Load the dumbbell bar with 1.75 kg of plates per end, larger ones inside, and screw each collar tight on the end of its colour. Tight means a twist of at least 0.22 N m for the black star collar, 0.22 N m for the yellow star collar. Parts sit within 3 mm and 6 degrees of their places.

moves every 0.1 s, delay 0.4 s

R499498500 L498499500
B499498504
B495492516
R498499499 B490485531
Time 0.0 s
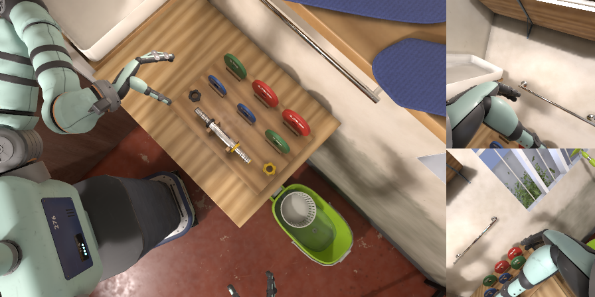C582 R517667197478512597593532518081t513490603i518589604m503590605e457692106 L471640308591542497497500400081t513510603i518411604m503411605e392636346

B486479545
L498496493 B484473556
B481468564
B480466569
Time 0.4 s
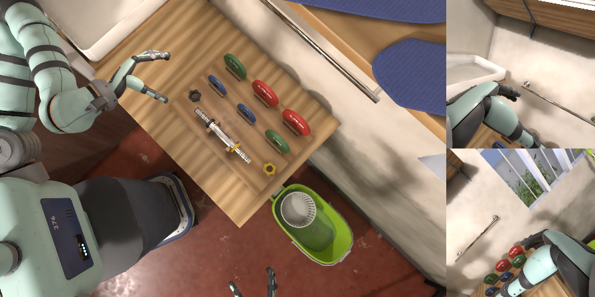C582 R517667200474512596592532521081t513490603i518589604m503590605e459692106 L468640310591542500501499400081t513510603i518411604m503411605e389636344

B480466570
B481468566
B483471559
B486476549
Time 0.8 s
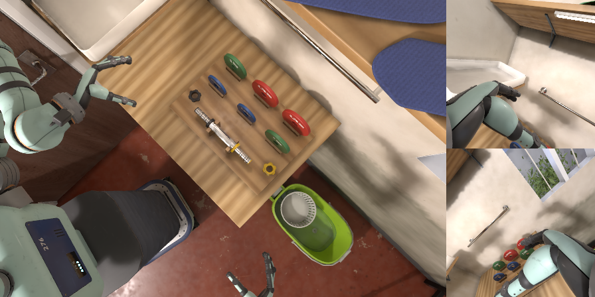C582 R515667207458512590587532537081t513490603i518589604m503590605e474692105 L448640306589542517518500402081t513510603i518411604m503411605e366636329

B489483536
B493490521
hold
hold
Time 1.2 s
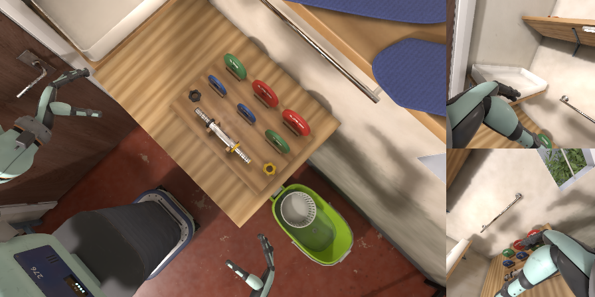C582 R514667215441512580579532553081t513490603i518589604m503590605e493692109 L428640300584542534537500407081t513510603i518411604m503411605e342636306

hold
hold
hold
hold
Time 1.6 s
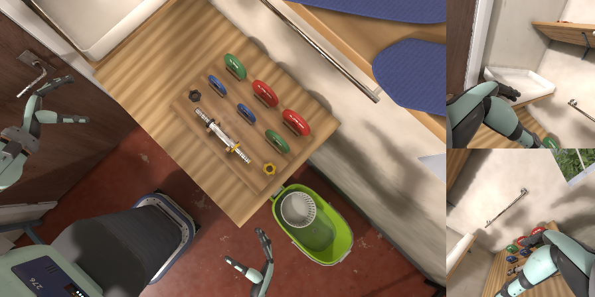C582 R513667218437512577576532557081t513490603i518589604m503590605e500692111 L423640297583542538542500409081t513510603i518411604m503411605e334636296

hold
hold
hold
R499500500 L499501501
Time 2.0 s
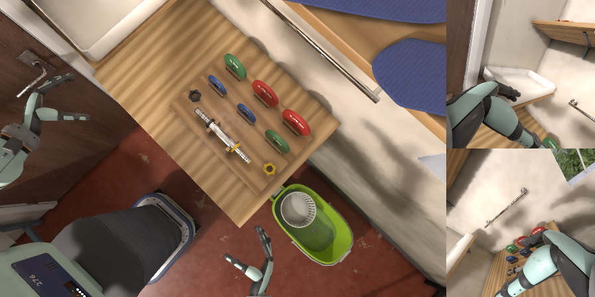C582 R513668218437512577576532557081t513490603i518589604m503590605e499692110 L423640298583542538542500409081t513510603i518411604m503411605e335636296

R499506500e502498495 L499506500e499503500
R499515500e504500492 L499514499e499509500
R499522500e504507492 L500522500e500515501
R500525500e502512494 L500525501e501520503
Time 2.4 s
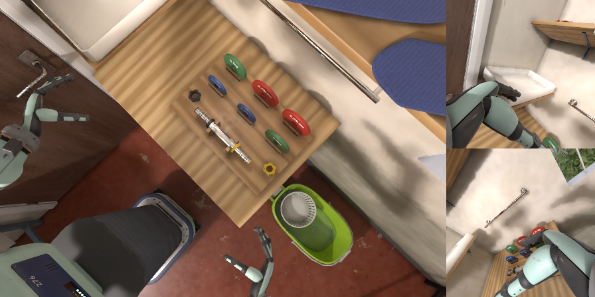C582 R513668218437512577576532557081t513490603i518589604m503590605e499692110 L423640298583542538542500409081t513510603i518411604m503411605e335636296

R500522500e502513496 L500522500e509535509
R499519499e502514497 L499520498499500501500e526563519
R498518499e502515498 L498520500e539584522
R498515499e503513498 L500519504e534571515
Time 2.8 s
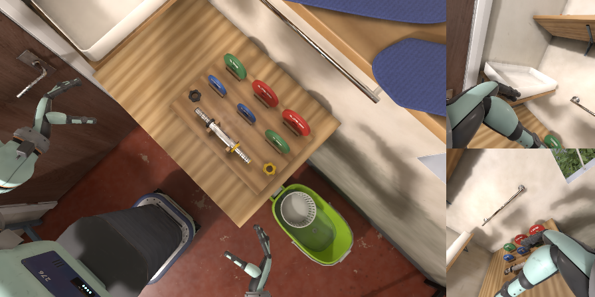C582 R513676218437512577576532557081t513490603i518589604m503590605e500693107 L423648299583542538542500409081t513510603i518411604m503411605e335640297

R498508499e504510499 L502515504e518536508
R497500498e502503499 Le506509503
hold
hold
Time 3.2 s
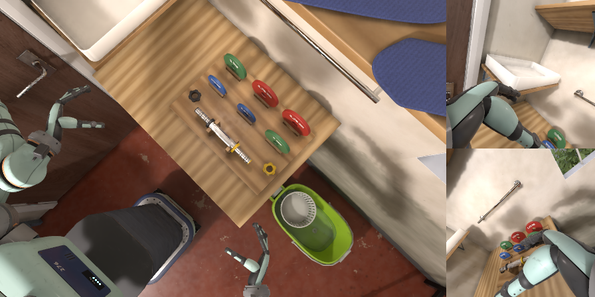C582 R513686218437512577576532557081t513490603i518589604m503590605e501699105 L423658299582544537541499409081t513510603i518411604m503410605e344665303

hold
L500500500499500500500
hold
L501500501498499498500
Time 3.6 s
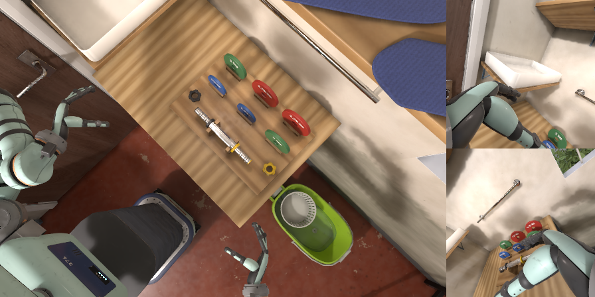C582 R513687218437512577576532557081t513490603i518589604m503590605e502701104 L424661300582543538542500409081t513510603i518411604m503410605e348673305

L502500501495498494500
L504501502490496488500
L507502503485493483500e509508501
L510503505481490478500e512509501
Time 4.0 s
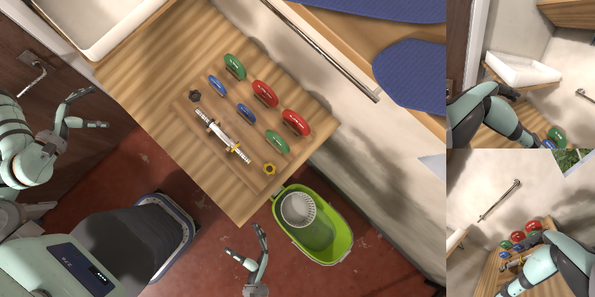C582 R513687218437512577576532557081t513490603i518589604m503590605e502701105 L424661300582543537542498409081t513510603i518411604m503410605e348673305

L513505507477487473500e514510501
L515508508472484469500e515511501
L516509509468480467500e517512501
L517512509465476465500e518512500
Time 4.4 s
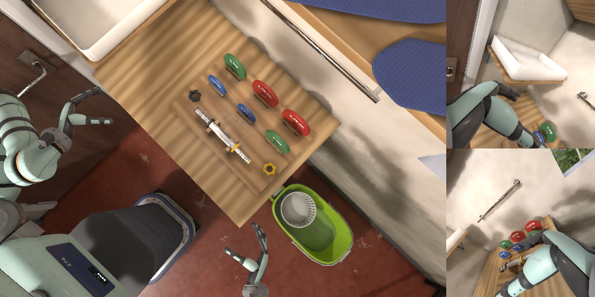C582 R513687218437512577576532557081t513490603i518589604m503590605e502701105 L427662301587532537546473416081t513510603i518411604m503410605e350675305

L518516507462473463500e521514498
L519520505459469463500e521515498
L521524502457466464500e522515497
L523527498455463465500e524515495
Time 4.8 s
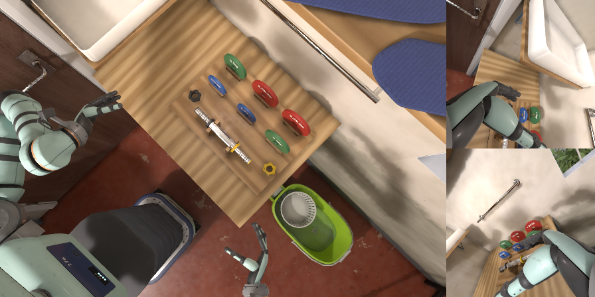C582 R513687218437512577576532557081t513490603i518589604m503590605e502701105 L435665306585510552539420453081t513510603i518411604m503410605e357679306

L525529494453460467500e523515494
L527529490453459470500e523515493
L528528485453458473500e522515492
L530527481453458476500
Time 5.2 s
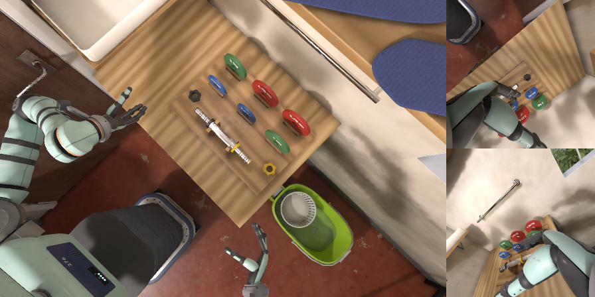C582 R513687218437512577576532557081t513490603i518589604m503590605e502701104 L443675308555514582491403523081t513510603i518411604m503410605e366685305

L531524479455459479500
L531521479457460482500
L531518479459462485500
L529515480461465488500
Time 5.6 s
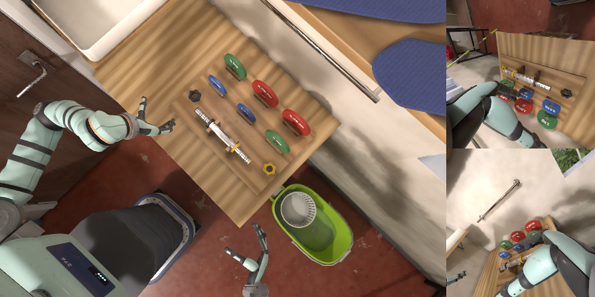C582 R513687218437512577576532557081t513490603i518589604m503590605e501701104 L455690303515561578429452552081t513510603i518411604m503410605e376691302

L527512482465468490500
L524509485469471492500
L521507487474476493500e509507494
L517505490479480495500
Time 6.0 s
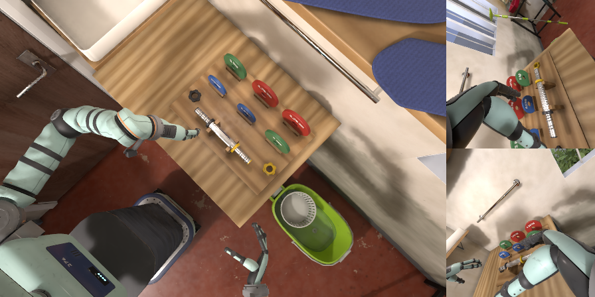C582 R513687218437512577576532557081t513490603i518589604m503590605e501701104 L469701292500596529401496513081t513510603i518411604m503410605e385696298

L512502493484485497500
L508501495489490497500
L504500497494494498500
hold
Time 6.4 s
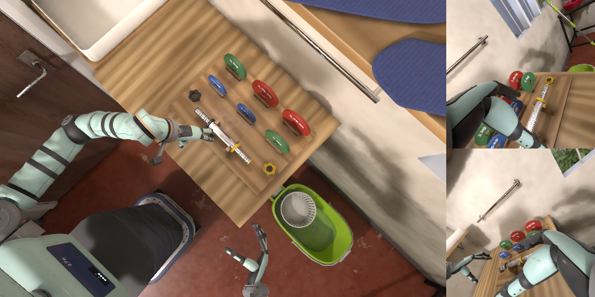C582 R513687218437512577576532557081t513490603i518589604m503590605e501701104 L481705285508599485404503472081t513510603i518411604m503410605e391699294

hold
hold
hold
hold
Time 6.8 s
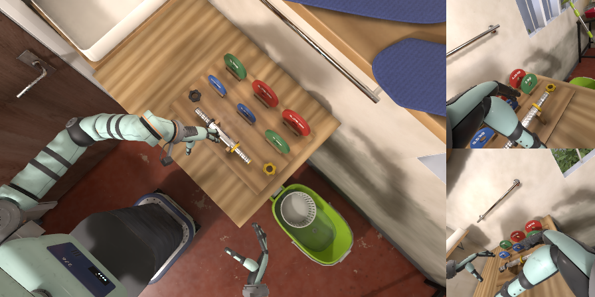C582 R513687218437512577576532557081t513490603i518589604m503590605e501701104 L484706282513595472409500458081t513510603i518411604m503410605e393701292

L497497500
L496497499
hold
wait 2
R498498500 L499498500
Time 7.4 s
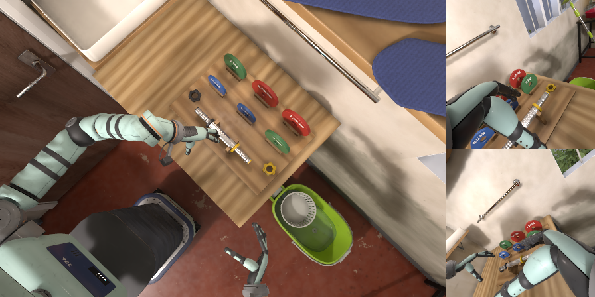C582 R513687218437512577576532557081t513490603i518589604m503590605e502701104 L484706282513595473409501458081t513510603i518411604m503410605e393701292

R497495501501500503500
R495490504503500509500e503500504
R493485507505500515500e505498507
R492478510507499522500e507499510
R491472511509498529500e508499511
R492467512509498536500e509499512
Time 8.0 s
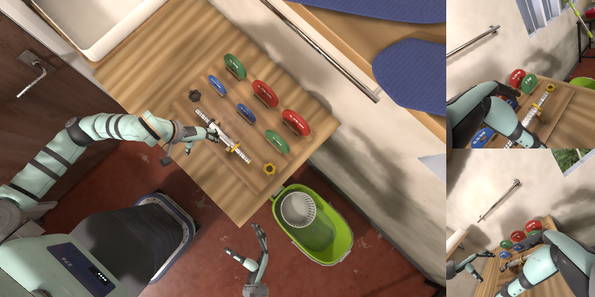C582 R513686218437510577575533557081t513490603i518589604m503590605e502702105 L484706282513595473409501459081t513510603i518411604m503410605e392701292

R493464513509497542500e510498515
R495461513508495548500e511497517
R499460513507493555500e511496518
R503462514506491560500e512495520 L498499500
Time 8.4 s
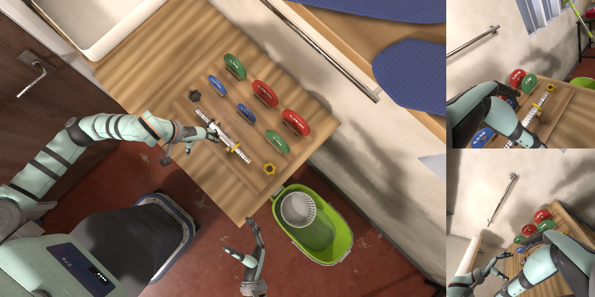C582 R510677222437481576560550563081t513490603i518589604m503590605e504701108 L484706282513595473409501459081t513510603i518411604m503410605e392701292

R507466515504488565500e512493521
R510471517501486569500e512491521
R511476519499484572500
R510484521497483574500
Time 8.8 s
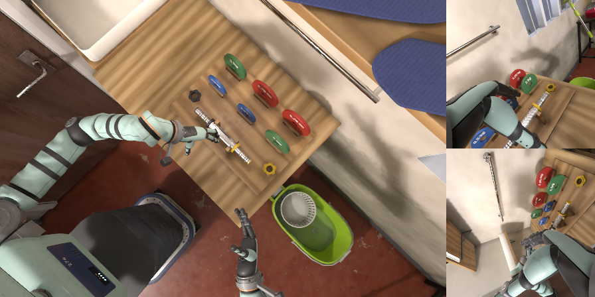C582 R510659228465434567510568572081t513490603i518589604m503590605e509699115 L484706282513595473409501459081t513510603i518411604m503410605e392701292

R508492523495482575500
R505499524494483577500
R502505524493485578500e508481521
R502511523492489578500e507480520
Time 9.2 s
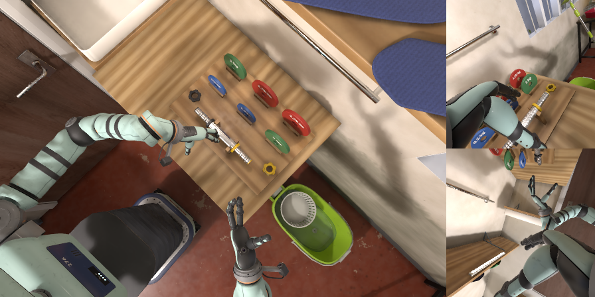C582 R517646236530429564435534568081t513490603i518589604m503590605e514695124 L484706282513595473409501459081t513510603i518411604m503410605e392701292

R505518520491496575500e506485520
R509527516489503569500e505493521
R513537512485509561500e504503521
R513546506481511550500e502513523
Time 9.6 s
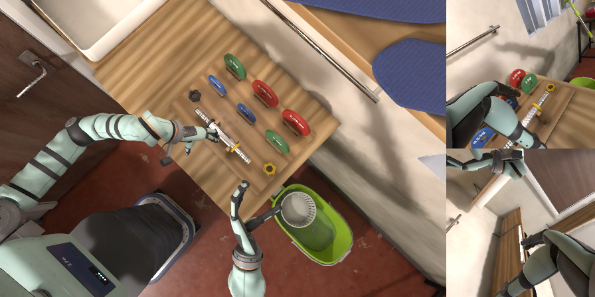C582 R521648247560495580430448549081t513490603i518589604m503590605e518688133 L484706282513595473409501459081t513510603i518411604m503410605e392701292

R510551500478510538500e499521523
R506553495476507529500e497526522
R500550491476503523500e496525520
R495546489477499519500e495525518
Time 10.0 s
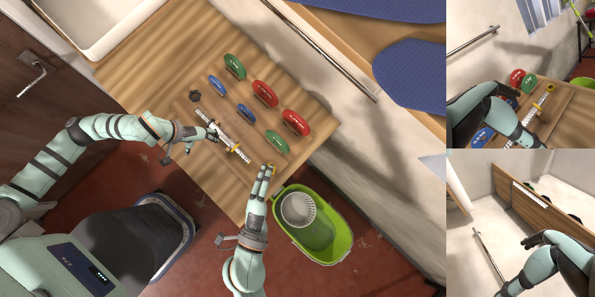C582 R525663255530560574510421561081t513490603i518589604m503590605e521685142 L484706282513595473409501459081t513510603i518411604m503410605e392701292

R493538488480496515500e494522516
R491532488484494512500e493519513
R491525489487494510500e494516511
R492518491490495507500e495512510
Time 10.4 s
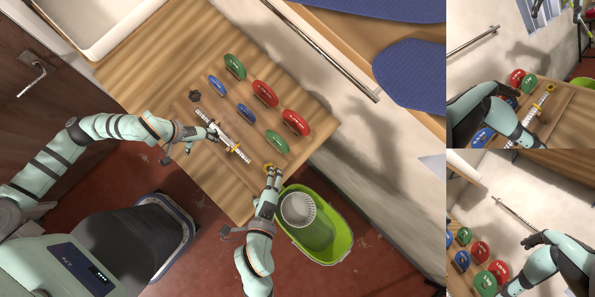C582 R527687252500589546548460578081t513490603i518589604m503590605e520695150 L484706282513595473409501459081t513510603i518411604m503410605e392701292

R493511494493496505500e497508508
R495506497496498503500e498504506
R498501499498499501500e499502504
R499498499
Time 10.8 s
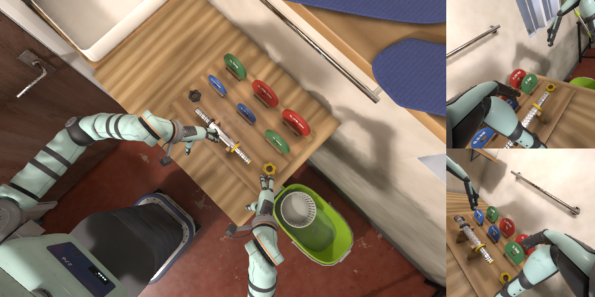C582 R523703247478595521547491588081t513490603i518589604m503590605e517704155 L484706282513595473409501459081t513510603i518411604m503410605e392701292

hold
hold
hold
hold
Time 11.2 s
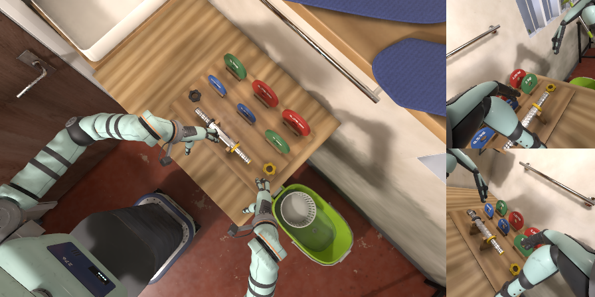C582 R522706245472595514543500590081t513490603i518589604m503590605e516706157 L484706282513595473409501459081t513510603i518411604m503410605e392701292

R498498499
R497497499
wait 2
R499498500
B505500500
B515500500
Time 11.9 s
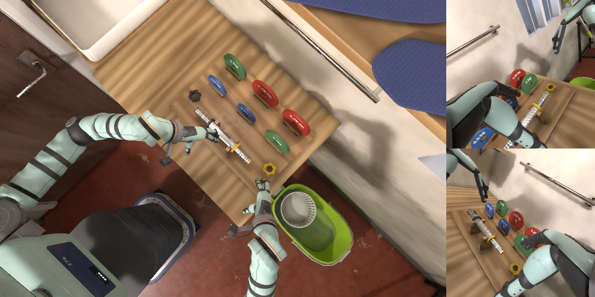C582 R521706245472595514543500590081t513490603i518589604m503590605e516706157 L484706282513595473409501459081t513510603i518411604m503410605e392701292

B527500500
B538500500
B547500501
B552500501
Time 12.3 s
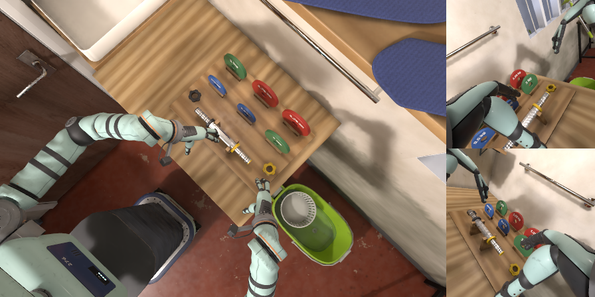C582 R522705245473595514543499590081t513490603i518589604m503590605e517706157 L484705283513595473409501459081t513510603i518411604m503410605e393701293

B554500500
B554500500
B550500500
B543499500
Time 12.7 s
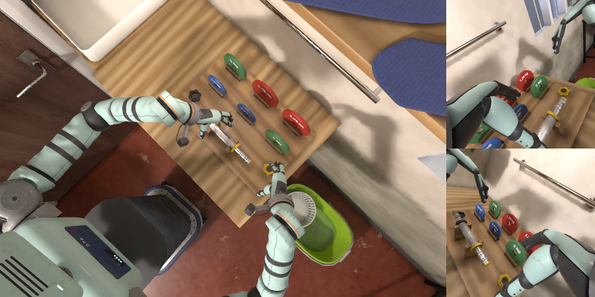C582 R534706260472595514543500590081t513490603i518589604m503590605e527706170 L497706297513595473409500458081t513510603i518411604m503410605e403701305

B534499501
B523500501
B511500500
hold
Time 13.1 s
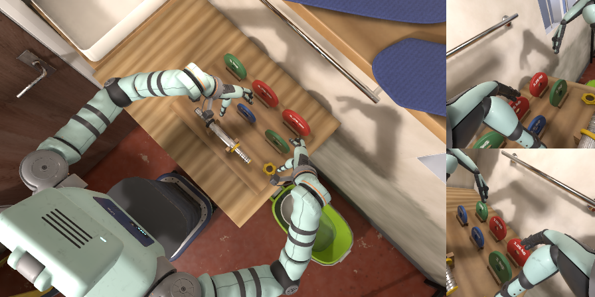C582 R549706277472595513543500590081t513490603i518589604m503590605e542706187 L512706315513595472409500458081t513510603i518411604m503410605e418701322

R496496497
hold
hold
hold
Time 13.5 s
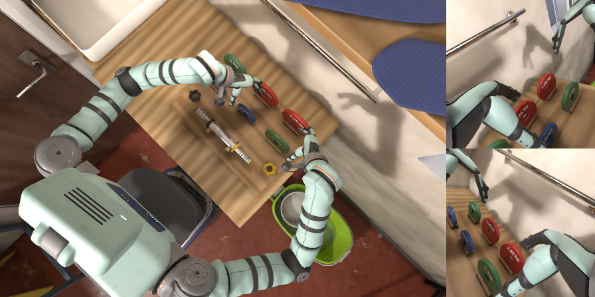C582 R555706283472595513543500590081t513490603i518589604m503590605e549706195 L517706321513595472409500458081t513510603i518411604m503410605e425701331

hold
hold
hold
hold
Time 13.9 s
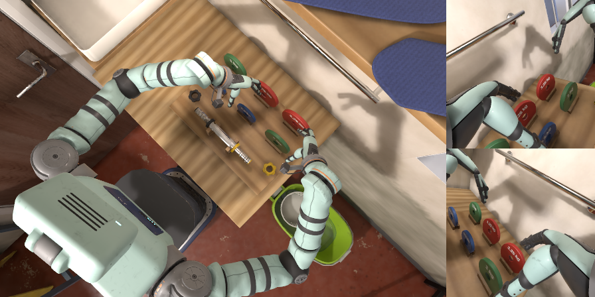C582 R554706283472595514543500590081t513490603i518589604m503590605e549706195 L517706320513595473409500458081t513510603i518411604m503410605e425701330

R501501503500501500500t500501500i500499500m500498500 L501501503500499500500t500499500i500501500m500502500
R505504507500503500500t500507501i500493501m500493500 L504504508499497500500t500493501i500507501m500507500
R509508513501505501500t500511501i500488501m500488500 L509509514499495499500t500489501i500512501m500512500
R514513520501507501500t500515501i500486501m500488500 L513514521499493499500t500485501i500514501m500512500
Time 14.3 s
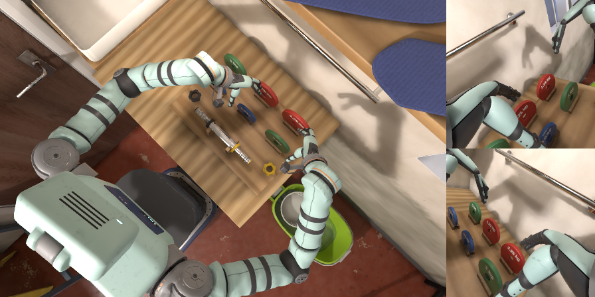C582 R554706283472595514543500590081t513490603i518589604m503590605e549706195 L517706320513595473409501458081t513510603i518411604m503410605e425701330

R519518526501509501500t500512500i500489500m500488500 L517518527499490499500t500488500i500511500m500512500
R522521529501511501500t500509500i500495500m500497500 L520521531499488498500t500490500i500505500m500503500
R522524528502512501500t500501500i500500499m500499500 L520524531498488498500t500499500i500499500m500501500
R520526526502512501500t500505500i500498500m500498500 L518527528498488498500t500494500i500503500m500502500
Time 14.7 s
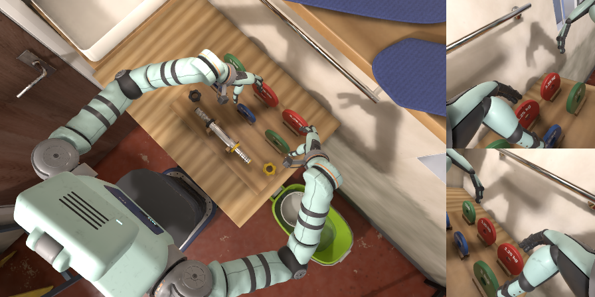C582 R558709287472595516548500588069t513498604i518579605m503581605e549707197 L520709325515595472412500453069t513502604i518421605m503419605e426702329

R516526521502511501500t499500500i500499500 L514526522499489498500t500501500i500501500
R511524515501509500500t499500500m500497500 L510524516500491498500
R506518509501507500500t500498500 L506518509500493498500
R503511504501505500500 L503512504500495499500
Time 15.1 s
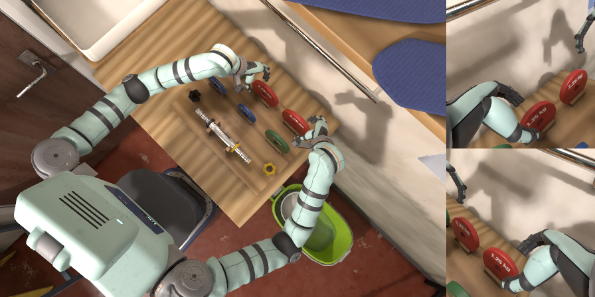C582 R568720300472593521561500579054t513507605i518572605m503574605e546710207 L530720338521594471420499439053t513492605i518427606m504426605e431702326

R501505501 L500506501
hold
L498499500
hold
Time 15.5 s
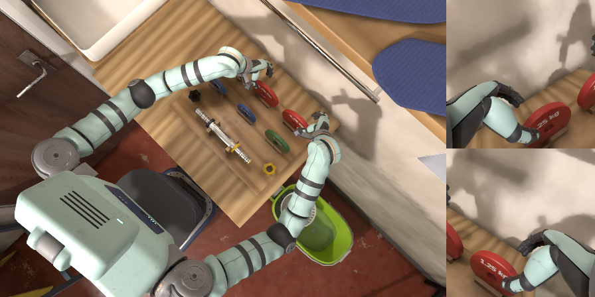C582 R573730306473593526570501571051t512508605i518571605m504571605e542713212 L535729345526593473428500430051t513492605i518429606m504428605e435704323

R498499500t500502500i500497500m500497500 L499499499t500498500i500502500m500503500
R497502501t500504500i500495500m500495500 L500502498t500496500i500504500m500505500
R495508502t500505500i500495500m500495500 L501507496t500495500m500505500
R493516504t500504500i500495500m500495500 L503516493t500496500i500504500m500505500
R491523506t500504500i500495500m500495500 L505523491t500496500i500505500m500505500
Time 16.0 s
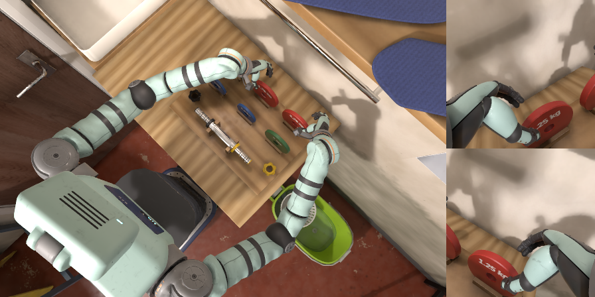C582 R573731306473593526571500570051t513507605i518571605m504571605e542714213 L535731345526593473429500429051t513492605i518429606m504428605e435704322

R490525507t500504500i500495500m500495500 L506525491t500496500i500505500m500505500
R491524507t500504500i500495500m500495500 L506525491t500496500i500506500m500505500
R493519505t500504500i500495500m500495500 L504519493t500496500i500506500m500505500
R494511503t500504500i500495500m500495500 L502511495t500496500i500506500m500505500
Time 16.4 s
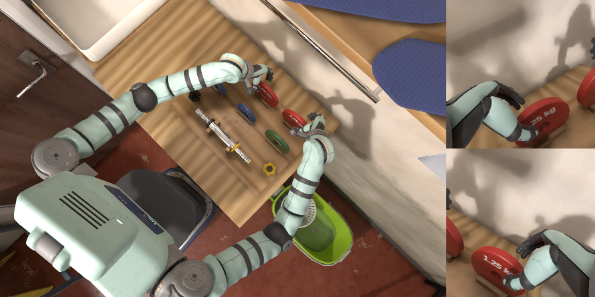C582 R571737308474593526571500570040t513512605i518565605m504565605e540716213 L537737343526593473429500429041t513488605i518433606m504435605e436706320

R497504501501500499500t500505500i500495500m500495500 L499504498t500495500i500506500m500505500
R498500500t500505500i500495500m500495500 Lt500495500i500506500m500505500
Rt500505500i500495500m500495500 Lt500495500i500506500m500505500
Rt500505500i500495500m500495500 L499498499t500495500i500506500m500505500
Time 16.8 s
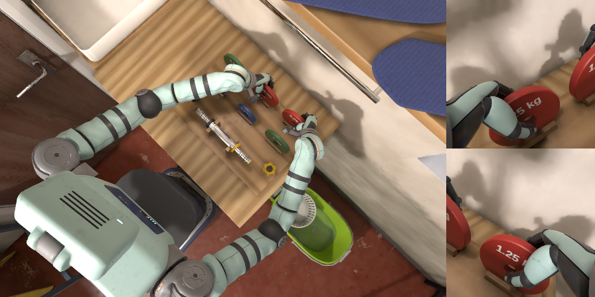C582 R568747311473593526571500570030t513516605i518559605m504559605e537720214 L540747340526593473429500429030t513483605i518441606m504441605e439709316

Rt500505500i500495500m500495500 Lt500495500i500507500m500505500
Rt500505500i500494500m500495500 Lt499495500i500507500m500505500
Rt500505500i500494500m500495500 Lt499495500i500507500m500505500
Rt500506500i500494500m500494500 Lt500495500i500506499m500506500
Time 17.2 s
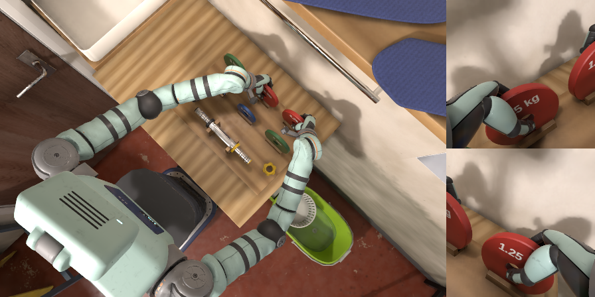C582 R568748311474593527571499571018t513522605i518553605m504553605e536721214 L540748340526593473429500429018t513478605i518448606m504447605e439709316

Rt500506500i500495500m500494500 Lt500494500i500503499m500506500
Rt500503499i500497499m500498499 Lt500497499i500502499m500503499
Rt501515494i499488495m500496497 Lt502485494i499511495m500503497
Rt503528486i498480489m500493495 Lt503474487i498521490m500507495
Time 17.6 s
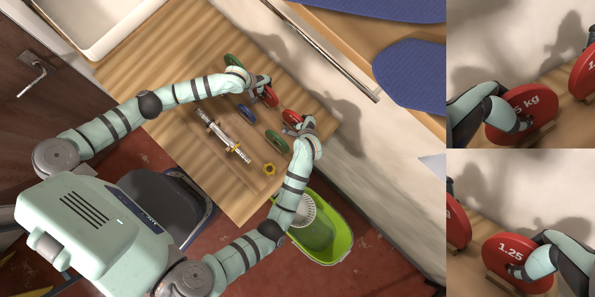C582 R568748311474593527571499571006t513528605i518546606m504547606e536721214 L540748340526593473429500429006t512472605i518454606m504453606e439709316

Rt505534480i498476486m501490494 Lt505468481i497526486m500509494
R498494499 L498494499
R498490499t505529483 L497491499t505471483i497525485m501505497
R498485498 L496486499501500500500i497526485
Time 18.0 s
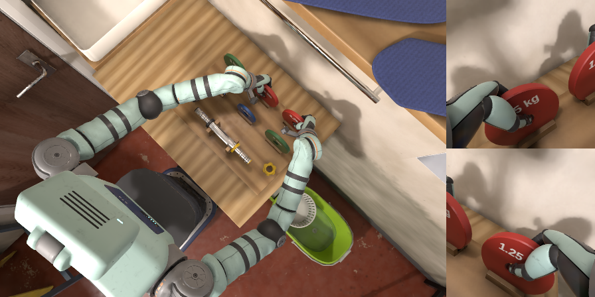C582 R568748311474593527571499570000t513531604i518544605m504543604e536721214 L540748340526593473429500429000t513467604i518457605m504458604e439709315

R496478497500499500500i498477487 L495479498501501500500t505471483
R495472496499497498500 L493472497502503501500
R495466495498495497500 L491465497503505502500
R494465495497492496500 L489464497504508503500
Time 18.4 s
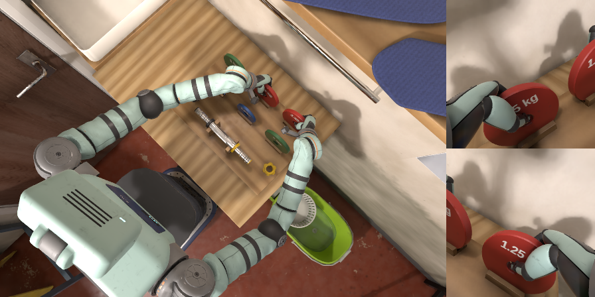C582 R568748311474593527571500570000t513535603i517543605m506539602e536721214 L540748340526593473429500429000t512466603i518458605m503461602e439710316

R493467495495490494500 L489468497505511505500
R493468496494488493500 L488470497507513506500
R493468495494486492500 L487469496508515506500
R492468494494485491500e504485509 L484471496509515506500
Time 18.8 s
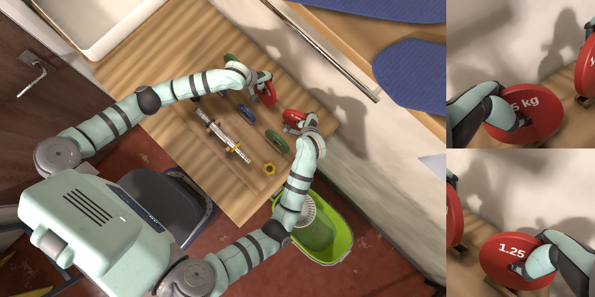C582 R568738310475594523567499574000t513535602i518543605m506539603e539718214 L538738339523594476426501433000t511464602i518458605m503461602e438708318

R490468493495485491500e503486509 L482474495509515506500t507473485m501505497
R488470491495485491500e504486505 L478480495509515506500
R487474489495485491500e504487501 L476484494509515505500
R485481487496485490500e504492497 L473489494509515505500
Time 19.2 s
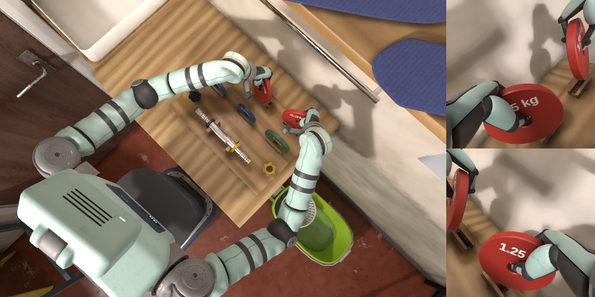C582 R566727308483598511552499586000t513535602i518543605m506539603e542711216 L534727339511598483414501449000t511464602i518458605m503461602e437703321

R482485484496485490500 L472492494509516504500
R480490481496485491500t505527484i497476486 L471494494510516503500
R479493480497485491500 L470494493510515503500
R478494478498485490500 L470495493509515503500
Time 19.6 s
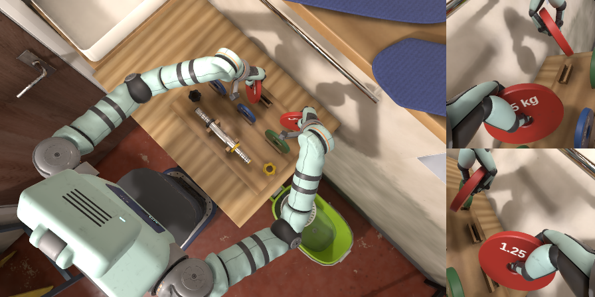C582 R562718304495600502531500595000t513535602i518543605m506539603e544706216 L525722337501600497405500470000t512465602i518458605m504461602e433701326

R478494478498485490500 L470495493509515503500
R478495478498485490500 L470495493510515502500
R478496478499485490500 L470495494510515501500
R478497478499485491500 L469495494509516500500
